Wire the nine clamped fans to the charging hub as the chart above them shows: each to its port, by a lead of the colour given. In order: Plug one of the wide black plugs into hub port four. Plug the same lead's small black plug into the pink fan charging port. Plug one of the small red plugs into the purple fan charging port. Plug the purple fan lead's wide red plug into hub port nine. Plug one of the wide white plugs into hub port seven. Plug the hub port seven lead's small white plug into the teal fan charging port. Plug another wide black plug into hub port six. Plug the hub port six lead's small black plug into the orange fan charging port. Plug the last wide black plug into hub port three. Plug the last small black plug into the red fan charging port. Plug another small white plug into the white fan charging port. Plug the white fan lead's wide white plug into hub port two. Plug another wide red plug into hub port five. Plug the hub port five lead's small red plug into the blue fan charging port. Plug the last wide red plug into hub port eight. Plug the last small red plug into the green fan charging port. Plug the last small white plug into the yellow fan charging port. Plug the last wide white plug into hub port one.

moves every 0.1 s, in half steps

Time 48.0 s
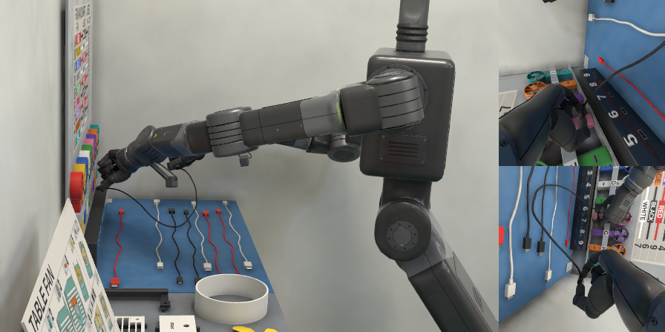C513 R452617746443565551433500425005t518533606i520560608m506545562r490543555l478542550e570593754 L410620690424565490510497401002t518465606i518441608m506455562r490457556l478458551e494564612

L501498497
L498496501
L500496500
L501498493
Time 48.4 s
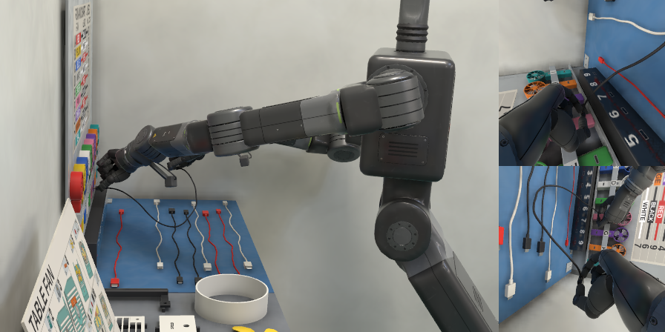C513 R452617746443565551433500425005t518533606i520560608m506545562r490543555l478542550e570593754 L409620690424565490510497401002t518465605i518441608m506455562r490457556l478458551e495564613

L499498494
L497498499503500501500
L497500495508504502500t501489494l501500500
L500500487513506502500t501487493i502512493
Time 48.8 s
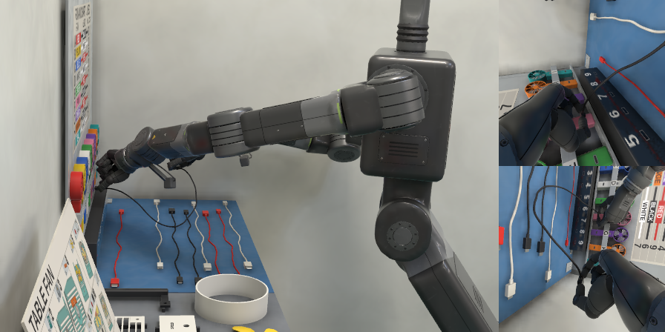C513 R452617746443565551433500425005t518533606i520560608m506545562r490543555l478542550e570593754 L409620690424564493508500400002t518465605i518441608m506455562r490457556l478458551e495564613

L498502488512502501500t501484491i503514491
L494504494504496500500t502482490i504516490
L494496501496490500500t502480488i504518488
L493490504487490500500t502478486i504520486
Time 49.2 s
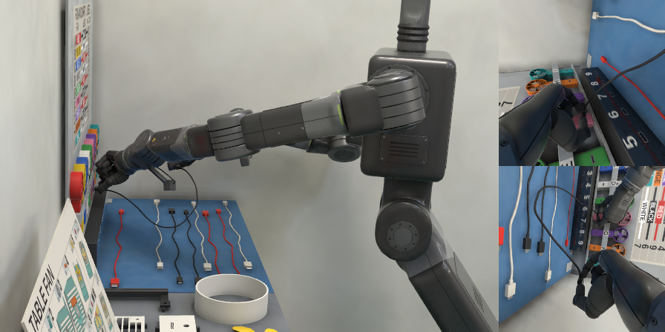C513 R452617746443565551433500425005t518533606i520560608m506545562r490543555l478542550e570593754 L409620690424564492511501401002t519465605i518441608m506455562r490457556l478458551e495566612

L493494495483496498500
L493502488483504498500
L493498490490510498500
L492492493500508500500
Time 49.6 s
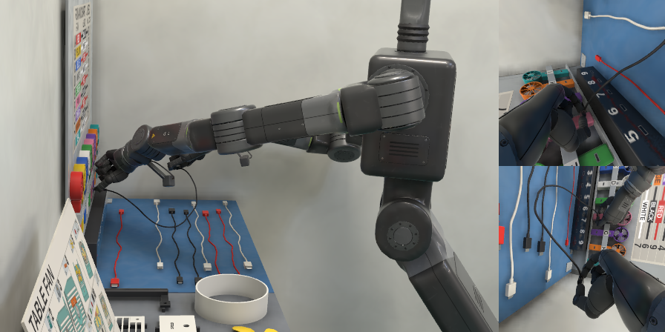C513 R452617746443565551433500425005t518533606i520560608m506545562r490543555l478542550e569593754 L408621690425565488509492401002t519465605i519441608m506455562r490457556l478458551e496564616

L491494491510502502500
L491502487517496502500
L492502489
L491498491503496501500
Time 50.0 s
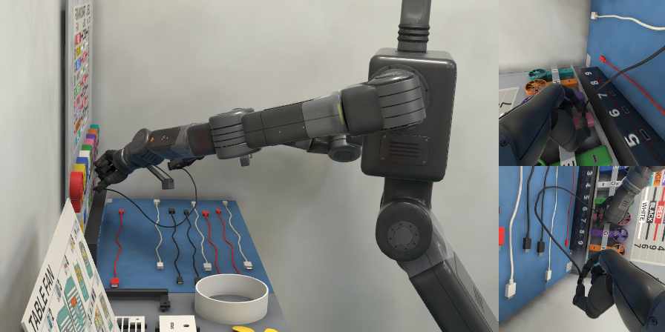C513 R452617746443564551433500425005t518533606i520560608m506545562r490543555l478542550e569593754 L408620690424565493509500400002t519465605i519441607m506455562r490457556l478458551e495565613

L492494493
hold
hold
L496496493
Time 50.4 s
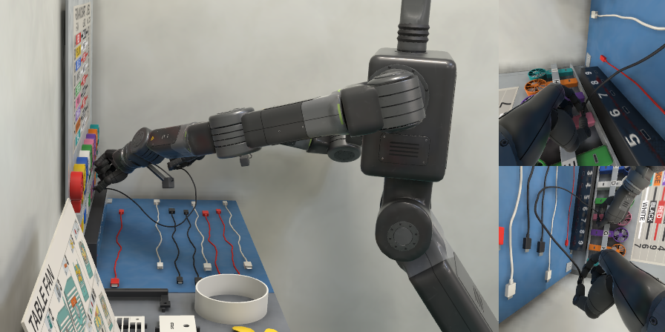C513 R452617746443565551433500425005t518533606i520560608m506545562r490543555l478542550e569593754 L408620690424565492510500400002t519465605i519441607m506455562r490457556l478458551e495565614

L499494494496498502500
L498492492493496499500
L496490493491494500500
L494494492503502501500e497492499
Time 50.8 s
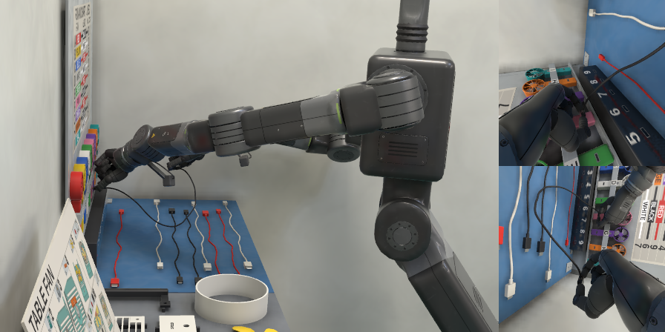C513 R452617746443565551433500425005t518533606i520560608m506545562r490543555l478542550e569593754 L408620690425565488512496401002t519465606i519441608m506455562r490457556l478458551e495564615

L494496492515510503500e493502479
L493496490513506502500e496502484
L494494492500498500500
L494494492494494501500
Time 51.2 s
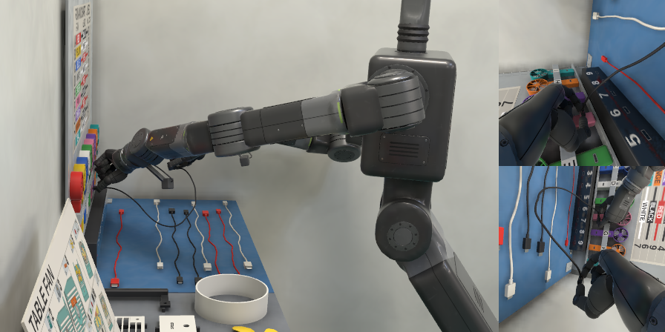C513 R452617746443565551433500425005t518533606i520560608m506545562r490543555l478542550e569593754 L408620690424565494509501400002t519465606i520441608m506455562r490457556l478458551e495564613

hold
L494494492
hold
Rt502510495r499500501l500500501
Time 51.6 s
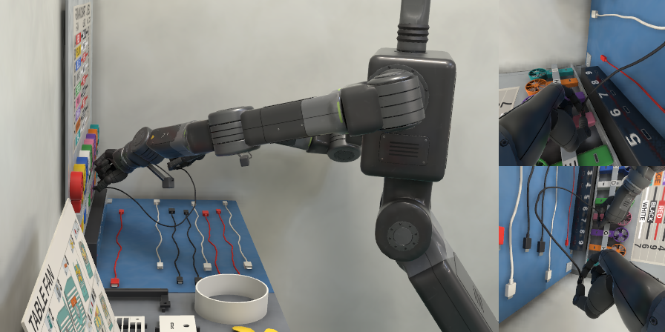C513 R452617746443565551433500425005t518533606i520560608m506545562r490543555l478542550e569593754 L408620690424564492510500400002t519465606i520441608m506455562r490457556l478458551e495564613

L494496494t500488493i501511494
L495498496t500501500i500501500
L498498496i500499500
L503498496t500502500i501498500
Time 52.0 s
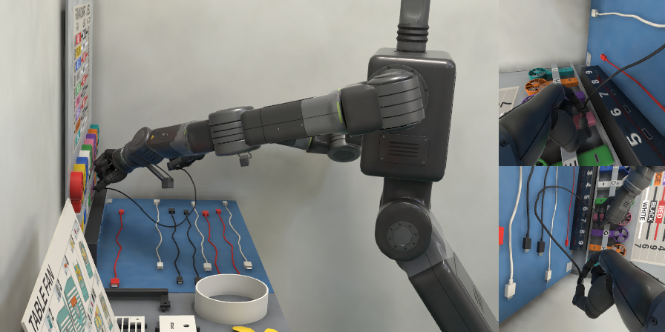C513 R452617746443565551433500425005t518533606i520560608m506545562r489543556l478542551e569593754 L407620690424564492510500401003t519466606i519440608m506455562r490457556l478458551e495564614

L508500498t500502500i500497500
L511502499t500502500
L516504500m500500501r500501501l500500501
L522504499t499501501i499499500m500501505r500502503l500501504
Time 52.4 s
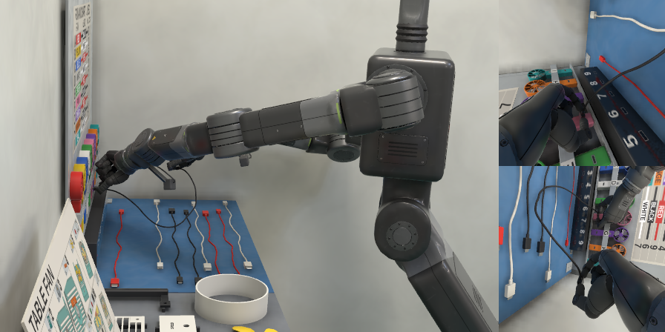C513 R452617746443565551433500425005t518533606i520560608m506545562r489543556l478542551e570593754 L409621690424564492510500401007t519468606i519438608m506455563r490457557l478458551e495565612

L525502500m500502507r500503504l500501503
L522498499t499500501m500502508r500502506l501502505
L518496500t499500500i499500500m500500506r500501504l500500503
Lm500500504l500500503
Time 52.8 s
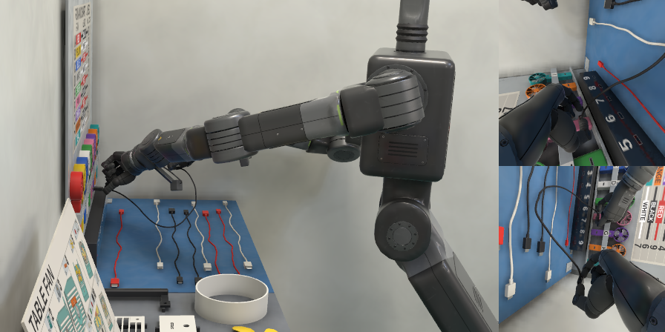C513 R452617746443565551433500425005t518533606i520560608m506545562r489543556l478542551e570593754 L413621690424564492510500401006t518468606i518437608m506457572r490460563l478460557e494566609

Lr500500502l500500502
Lr500500502
L502498499m500500501r500500502
Lr500500502l501500501
hold
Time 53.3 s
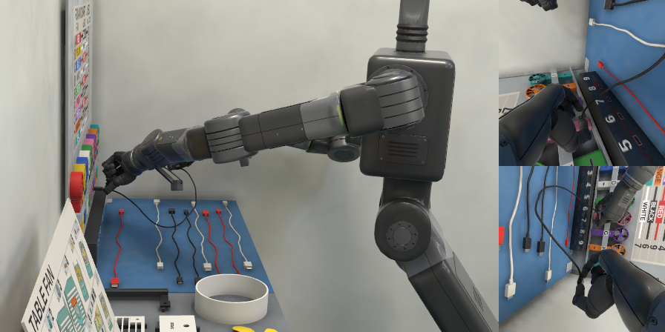C513 R452617746443565551433500425005t518533606i520560608m506545562r489543556l478542551e570593754 L413621691424564492510500401006t518468606i518437608m506457574r490460566l479460559e494566609

hold
Ll500501501
L504496495
L505496497
hold
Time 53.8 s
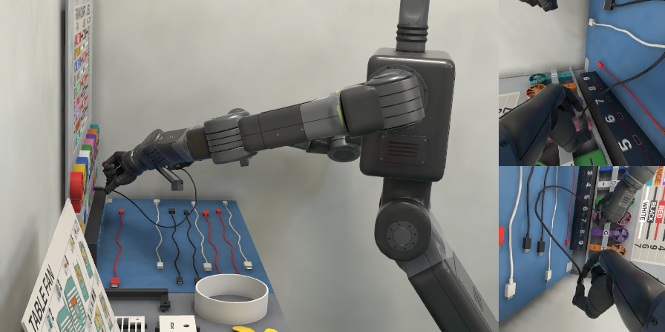C513 R452617746443565551433500425005t518533606i520560608m506545562r489543556l478542551e570593754 L413621690424564492510500401006t518468606i518437608m506457574r490460566l479461560e494566608

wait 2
Lt499497500i500503500
Lt500495500i501505500
L503498496i501505500
Li500504500
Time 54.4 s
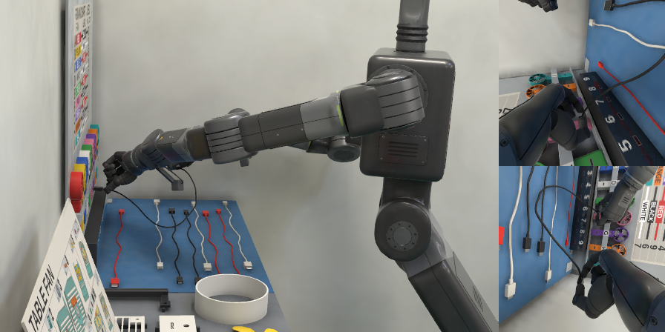C513 R452617746443565551433500425005t518533606i520560608m506545562r489543556l478542551e570593754 L413621690424564492510500401000t518464606i519441608m506457574r490460566l479461560e494566608

Lt500499500i500502500
Lt500499500
Lt500502499i501502499
Lt500498498i501506497m500500498r500499498l500499498
Lt500501500i500501500m500499500r500499500l501500500
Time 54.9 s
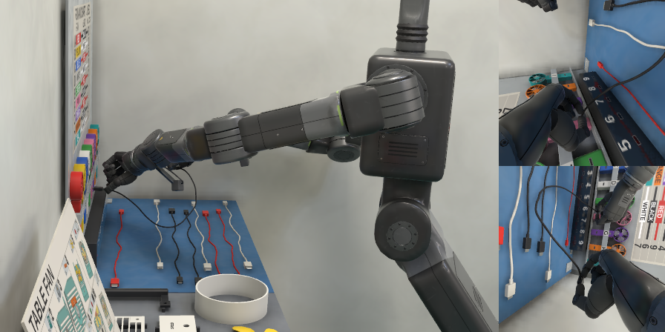C513 R452617746443565551433500425005t518533606i520560608m506545562r489543556l478542551e570593754 L413621690424564492510500401000t518464605i519445607m506457574r490460566l479461559e494566608

Lt500497499i500502499m500500499r500500499l500500499
Lm500500497r500500497l500500498
L498496496t500499501i500498501m500500501r500500501l500500501
L494496497i499497502r500500502l500500501
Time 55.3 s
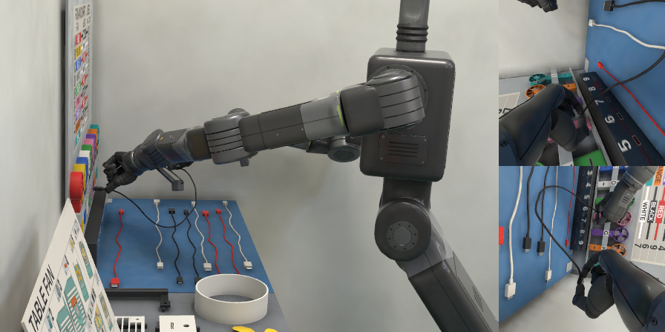C513 R452617746443565551433500425005t518533606i520560608m506545562r489543556l478542551e570593754 L413621690424564492510500401000t518462605i519446607m506457572r490460564l479461558e494566608

L490494494t500499502i499497502
L490496494t500500501
L491496491i500500499
L487496489t499501500
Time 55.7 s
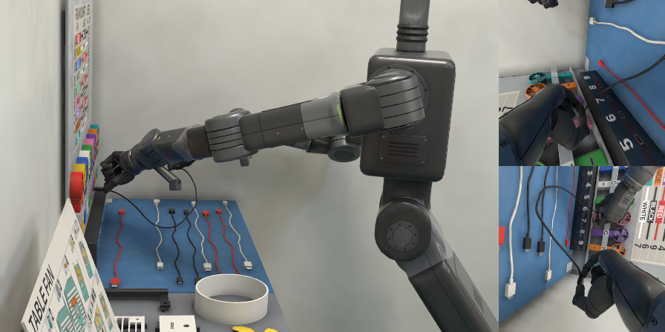C513 R452617746443565551433500425005t518533606i520560608m506545562r489543556l478542551e570593754 L412621690424564492510500400000t519462606i518443608m506457574r490460566l478461559e494566610

L483494489500500500500i500501500
L481492490t498501501
L482496492t497501501
L485502490t496501502
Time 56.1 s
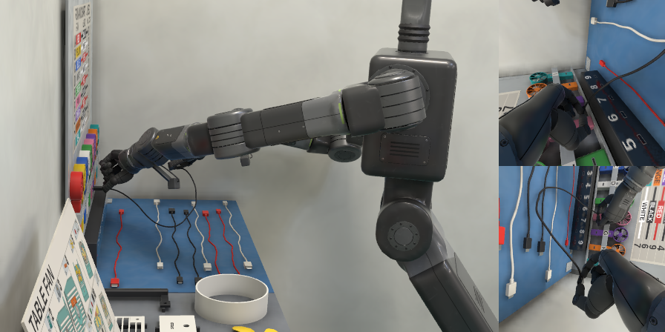C513 R452617746443564551433500426005t518533606i520560608m506545562r489543556l478542551e570593754 L411620691424565493509500400000t520462605i519444607m506457574r490460566l478461559e494565611

Lt496501502
Rt503510495 L492500489t495501502
Li500499502
L492498489t495501503
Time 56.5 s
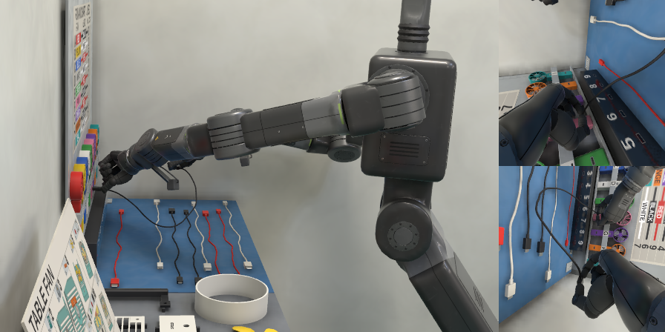C513 R452617746443565551433500425005t520533606i520560608m506545562r489543556l478542551e569593754 L411621690424565493509500400000t519462605i519444607m506457574r490460566l478461559e494565611

hold
Lt495502503
Li499499501
Lt494509502i498493500
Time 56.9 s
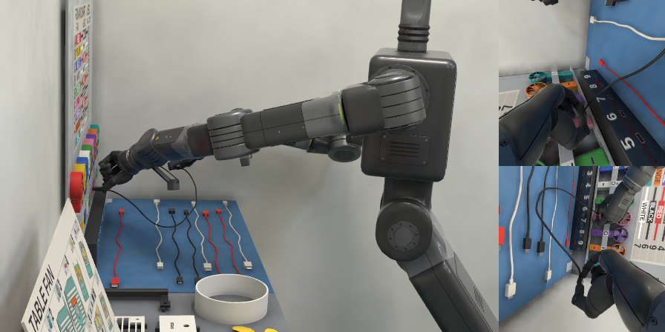C513 R452617746443564551433500425005t520533606i520560608m506545562r489543556l478542551e569593754 L411621690424564493510500400000t518461606i519444608m506457574r490460566l478461559e494565611

L493500490t494516503i498486500
L497500490t494519504i497485500
R499498498503500501500 L500500491t495518504i499493499
L509496495t500506500i500500499
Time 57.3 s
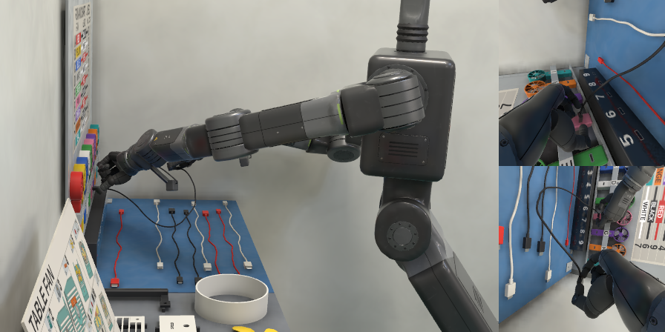C513 R452617746443564551433500425005t520533606i520560608m506545562r489543556l478542551e569593754 L410621689424564492510500401021t513479609i517429608m506457574r490460566l478461559e494565610

L519490501t504496498i501503500
L528482501t504493498i500502500
L533474503
L543466504
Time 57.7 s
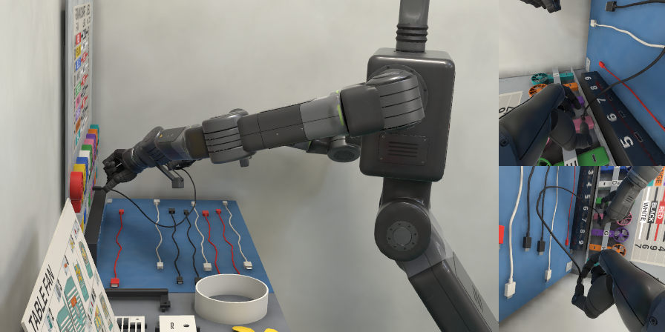C513 R452617746443564552433500425005t520533606i520560608m506545562r489543556l478542551e570593754 L415619690424564492510500400015t516475607i517432608m506457574r490460566l478461559e493566606

L554462503
L569462502500498500500e490492464
L581464502
L579470503500496500500
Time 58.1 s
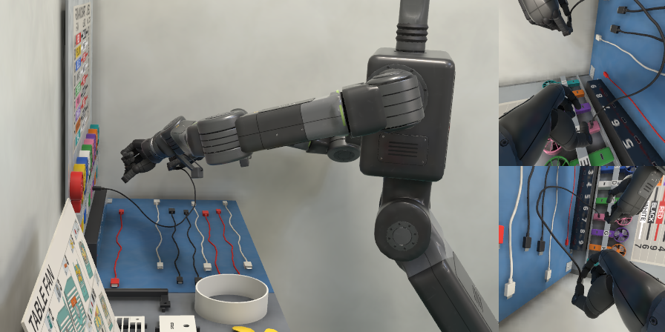C513 R452617746443564552433501425005t520533606i520560608m506545562r489543556l478542551e570593754 L427612691424564492511500401014t517474607i517432608m506457574r490460566l478461559e491564598

L560480502
L537488501
L515494499
hold
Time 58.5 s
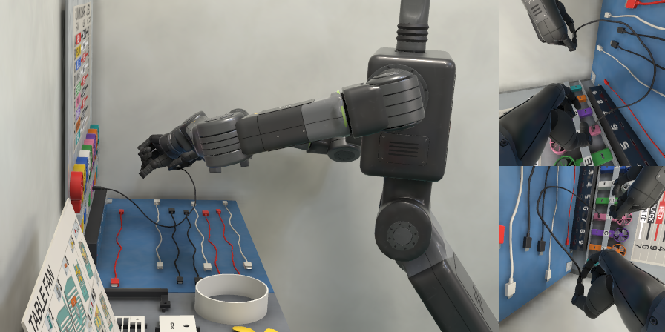C513 R452617746443564552433501425005t520533606i520560608m506545562r489543556l478542551e570593754 L435609691424564491512500401014t517474607i517432608m506457574r490460566l478461559e491565596

hold
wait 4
R504496498
hold
hold
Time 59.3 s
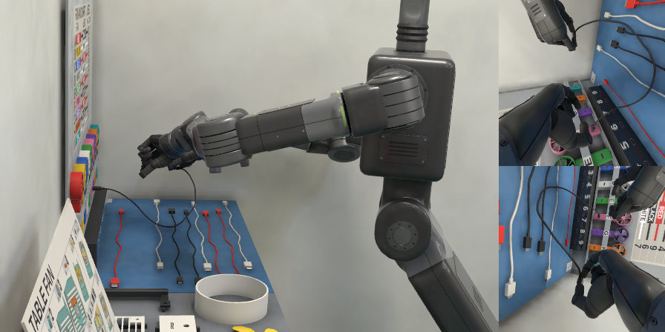C513 R452617746443564552433501425005t520533606i520560608m506545562r489543556l478542551e570593754 L435609691424564491512500401014t517474607i517432608m506457574r490460566l478461559e491565596

hold
B500500501
R501498497 B499503511
B498509529
R501496493500500500500 B497514546
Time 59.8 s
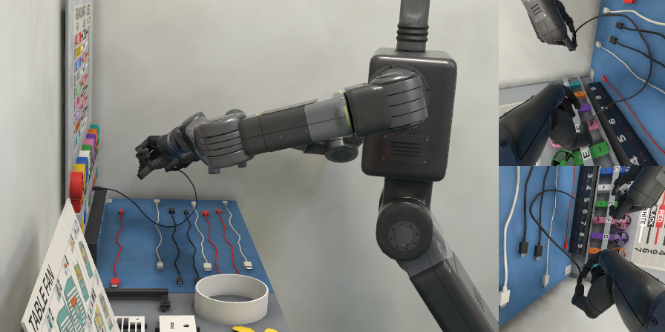C513 R448617741441564549436500423005t520533606i520560608m506545562r489543556l478542551e566593752 L434609685424564488516499401014t517474607i517432608m506457574r490460566l478461559e493565591

Rt500511495 B496517554
B496516552
B497512540
B498506520
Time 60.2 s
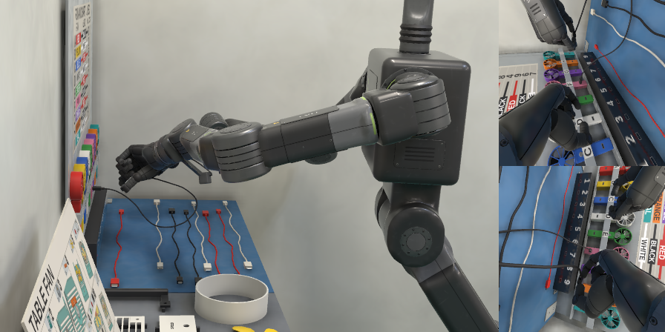C513 R436616712435564541448501415005t519533606i520560608m506545562r489543556l478542551e550593742 L429609655427564477530500404014t517474607i517432608m506457574r490460566l478461559e501565572

L505498509
R502500508
hold
hold
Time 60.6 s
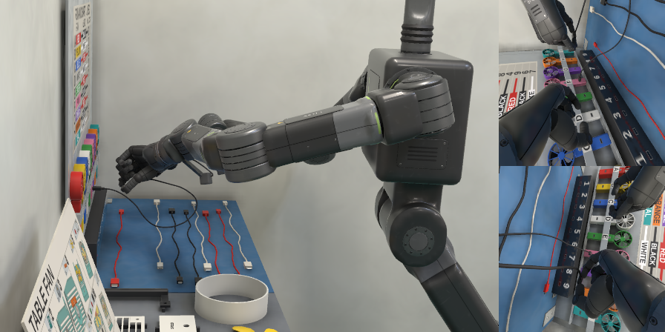C513 R435617712434564540448500414005t519533606i520560608m506545562r489543556l478542551e549593741 L429609655427564476530500405014t517474607i517432608m506457574r490460566l478461559e502565571

hold
hold
hold
hold
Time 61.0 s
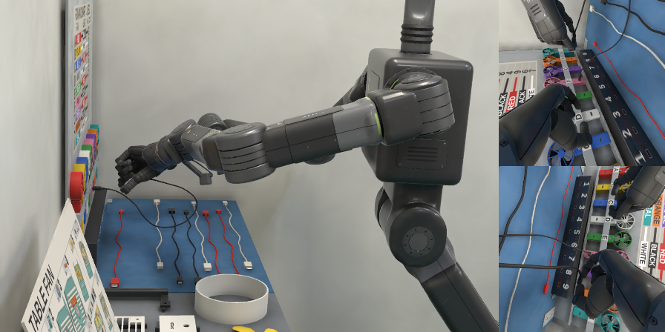C513 R435617711434564540449500414005t519533606i520560608m506545562r489543556l478542551e549593741 L429609654427564477530500405014t517474607i517432608m506457574r490460566l478461559e502565571

hold
hold
R506500467500484500500 L512506458500488500500
R511504434500470500500 L521514418500476500500
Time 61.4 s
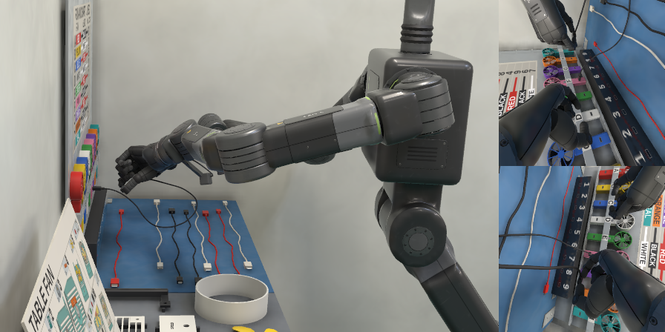C513 R435617710433564538451500413005t519533606i520560608m506545562r489543556l478542551e549592741 L430610652428564475532500405014t517474607i517432608m506457574r490460566l478461559e502566570

R513506414500460500500 L529522390502468499500
R512506412500458500500 L529520390502468499500
R511506415500458500500t502512494i501489494 L529522392500468500500e522518437
R512508417498458501500t502514492i501486492 L527520397498468501500e522512443
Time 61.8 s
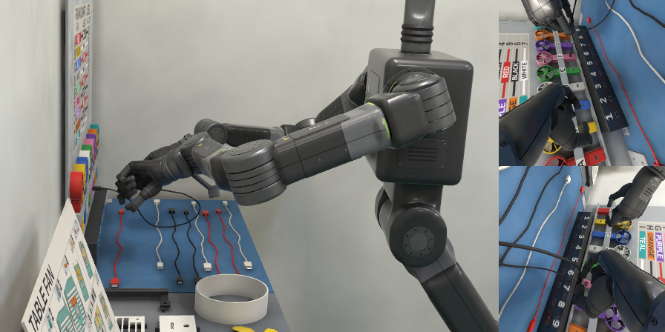C513 R437619692425564519476501403005t519533606i520560608m506545562r489543556l478542551e546590742 L435614631435565461551500414014t517474607i517432608m506457574r490460566l478461559e506571556

R512508417498458501500t502513493i501487493r500500499 L527520397498468501500e524512444
R511508415500458500500t501512494i502489494 L528520395500468500500e527516445
R509508415500460500500t501511494 L525520398500470500500e528514447
R508514418499462498500i502490495 L523518405500472500500e526510454
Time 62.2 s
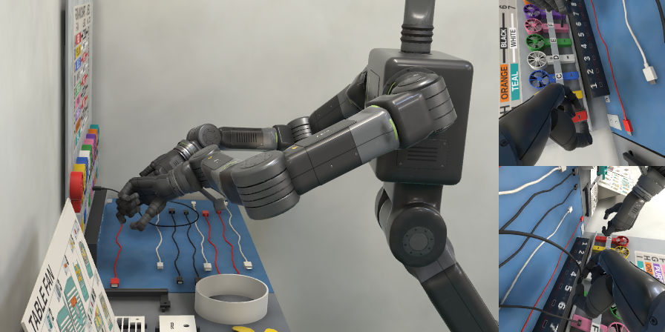C513 R439621675423564497504500400005t519533606i519560608m506545562r489543556l478542551e540589738 L440618611444565448568501427014t517474607i517432608m506457574r490460566l478461559e512574545

R495526437500470500500 L518512429498480501500
R479544454500480500500 L512506458498486501500
R464562473500490500500 L507502481
R455570485
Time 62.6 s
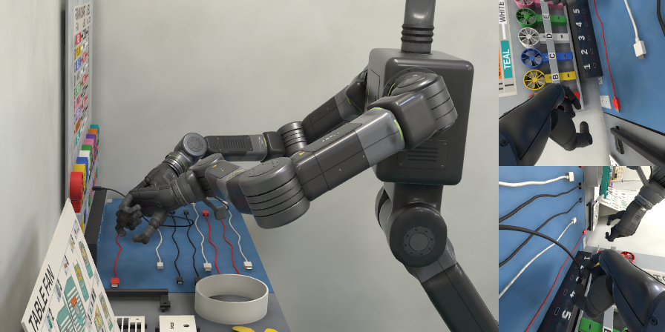C513 R435629665425564486519500402005t519533606i519560608m506545562r489543556l478542551e534592729 L443620600449564442575500434014t517474607i517432608m506457574r490460566l478461559e514575540

R453562492t501512494i502489494
R455548491t501514492i502487492
R465526494t501516491i502484491
R478512496500500500500t501519489i503483489
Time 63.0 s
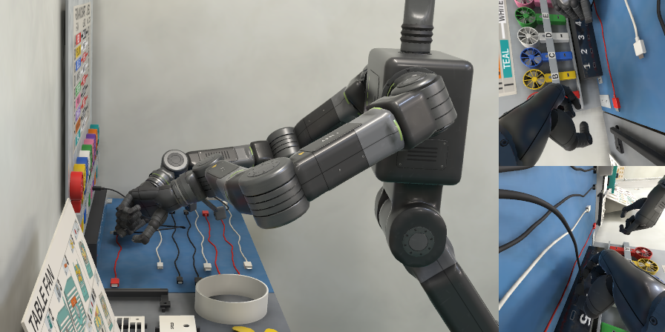C513 R427640663425564485519500402005t519533606i519560608m506545562r489543556l478542551e528594717 L443620600450564442576500434014t517474607i517432608m506457574r490460566l478461559e514575540

R489500499t501518490i503483490
Rt501513493i500487493m500500499l500500499
Rt501510495i501490495
Rl501500500
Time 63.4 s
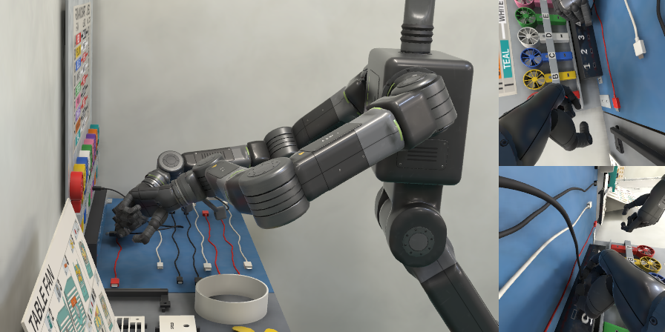C513 R425640663425564485519500402005t519533606i518560608m506545561r489543555l477542550e527593716 L443620600450564442575500434014t517474607i517432608m506457574r490460566l478461559e514575540

Rt501511494m500500501
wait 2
R503498501 L503500501
R501498502
hold
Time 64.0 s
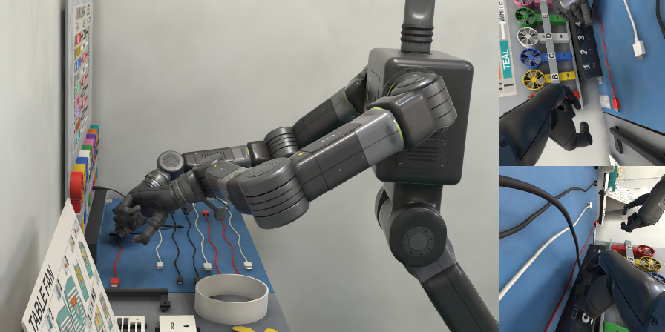C513 R425640664425564485519500402005t519533606i518560608m506545562r489543555l478542550e527593716 L443621600450564442575500434014t517474607i517432608m506457574r490460566l478461559e514575540

L500498500
R502498499
hold
R500498500501500502500
R496496499503500501500
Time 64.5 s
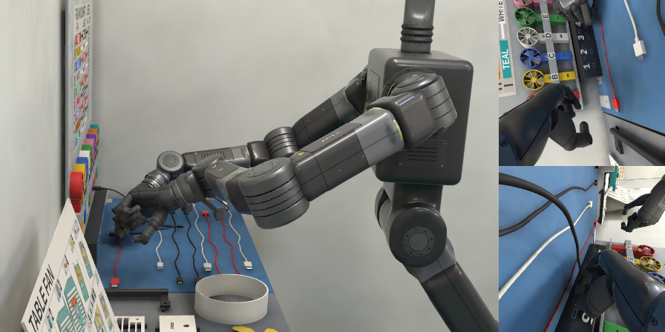C513 R425640664425564485519500402005t519533606i518560608m506545562r489543555l478542550e527593715 L443621600450564442575500434014t517474607i517432608m506457574r490460566l478461559e514575540

R493496498504500501500
R491496497504500501500
R491496499504500501500
R494496502
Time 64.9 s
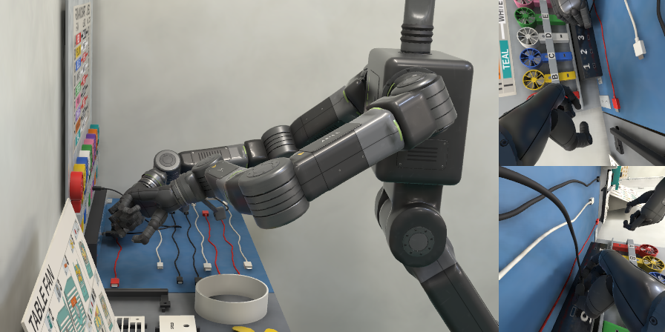C513 R423640663425564487519503402005t519533606i518560608m506545562r489543555l478542550e525592714 L443621600450564442575500434014t517474607i517432608m506457574r490460566l478461559e514575540

R498496501
R501498496
R499498496t500511494i502490494
R498498501 L502498499
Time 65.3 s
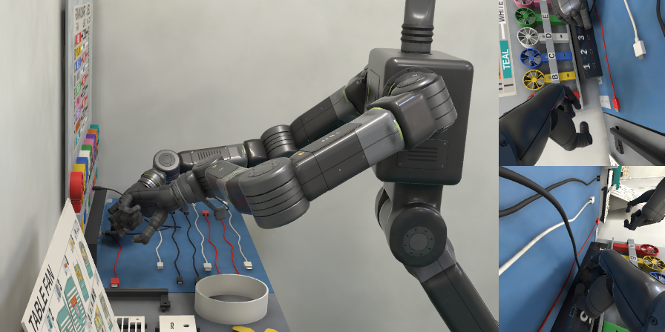C513 R422640663425564487519503402005t519533606i518560608m506545562r489543555l478542550e524592713 L443621601449564442575500434014t517474607i517432608m506457574r490460566l478461559e514575540

R496498501t499512494i502488494
R497498497t500514492i503486492
R495498497503498501500t500516491i503484491
R494498500507494502500t501518490i504482489
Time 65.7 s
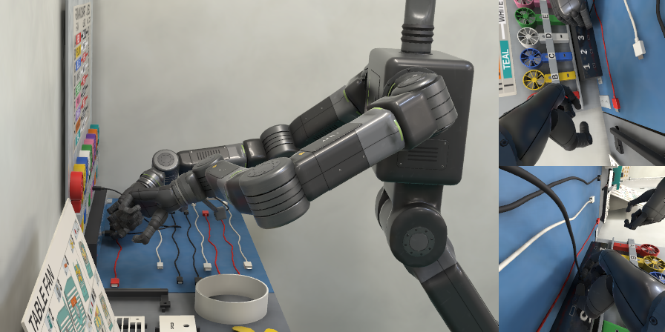C513 R422640663424564487520504402005t518533606i520560608m506545562r489543555l478542550e524591713 L443621600449564442575500434014t517474607i517432608m506457574r490460566l478461559e514575540

R492500502503494501500t501520488i502480487
R492502500491502499500t502522486i503478485
R491500499489508499500
R491490497496510501500
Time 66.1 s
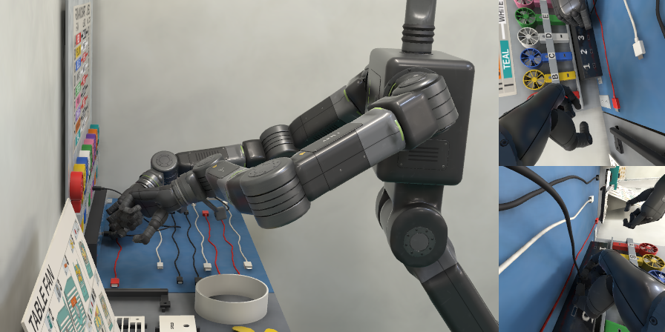C513 R421640663425564486519501402005t518533606i518561608m506545562r489543555l478542550e523592711 L443621600449564442575500434014t517474607i517432608m506457574r490460566l478461559e514575540

R491488497503506501500
R489498499503500501500
R490504501500496500500
R490500501
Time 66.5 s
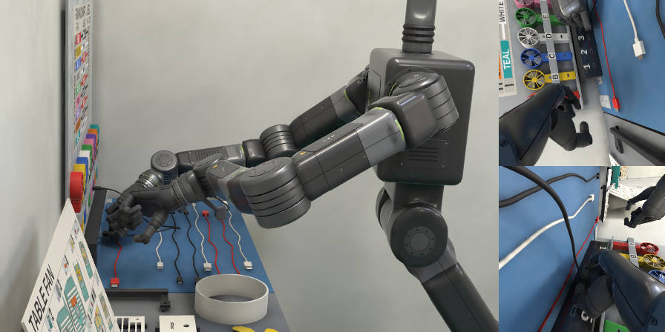C513 R421640663425564486520502402005t519533606i518561608m506545562r489543555l478542550e523591711 L443620600449564442575500434014t517474607i517432608m506457574r490460566l478461559e514575540

hold
hold
hold
R494496500498500501500t500517491i503483490
R496498501t500506497i501493497
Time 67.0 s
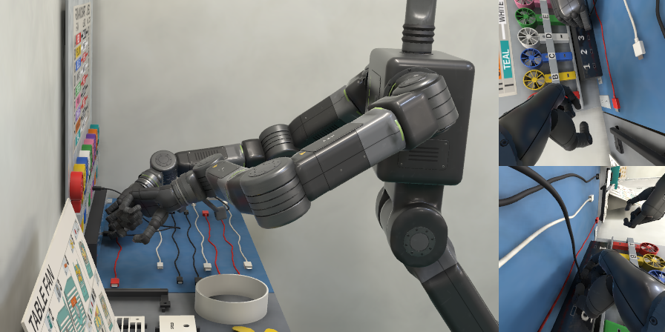C513 R421640663425564486520501402005t519533606i518561608m506545562r489543555l478542550e523591711 L443620600449564442575500434014t517474607i517432608m506457574r490460566l478461559e514575540

R498498501t500499500i500501500
R503500501t500498500
R506500500t500497500i500502500
R513502500498500501500t500497501i500502500
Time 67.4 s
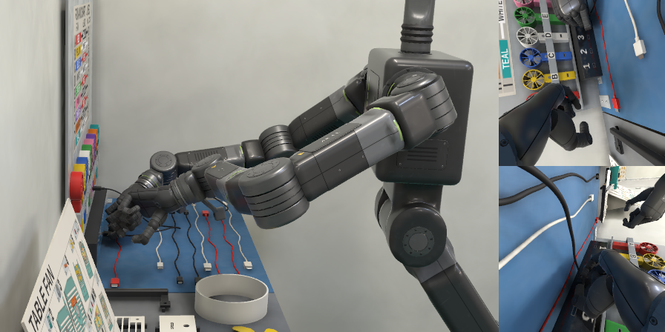C513 R421641663425564485520501402008t519531606i518562608m506545562r489543555l478542550e523592711 L443621600450564442576500434014t517474607i517432608m506457574r490460566l478461559e514575540

R518502503t500498500i500502500
R522504504t499500500m500499504r500499502l500499501
R522502504m500498507r500498506l501498505
R520500502i499500499m500498507r500499504l500498504
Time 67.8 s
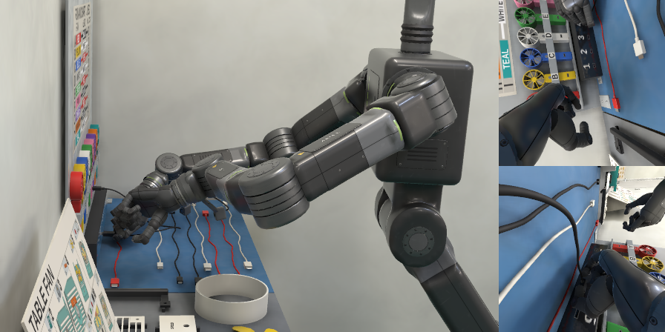C513 R424641664425564485520500402009t519530606i518564608m506544566r490542558l478541552e526594714 L443621600450564442575500434014t517474607i517432608m506457574r490460566l478461559e514575540

R513498500t499500500m500500506r500499506l501499506
Rm500500505r500499505
Rl501499504
Rl500500502
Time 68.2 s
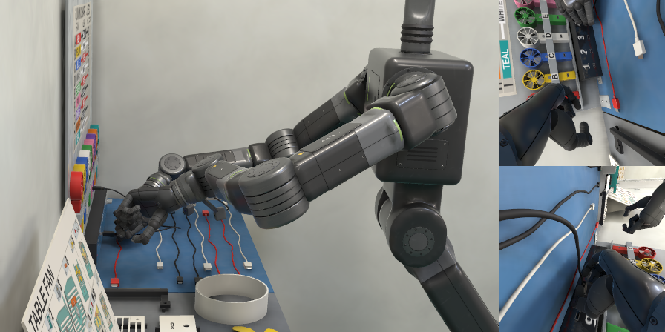C513 R426642664425564485520500402009t518530606i518564607m506543574r490541565l479539559e528594715 L443621600450564442575500434014t517474607i517432608m506457574r490460566l478461559e514575540

Rr500500501l500500501
Rt500505500i501495500r500500501
hold
hold
Ri500496500
